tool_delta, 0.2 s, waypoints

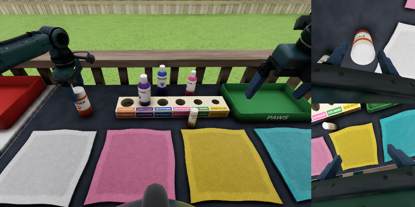R 292 229 293, 0 98 17, 100 0 -1, 110. L -306 364 471, 0 100 -1, 1 -1 -100, 73. Base. Head 0 42. Camera 482, 0 67 74, 100 0 0

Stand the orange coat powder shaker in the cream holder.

L500500500500500500495 B500500500 E499501
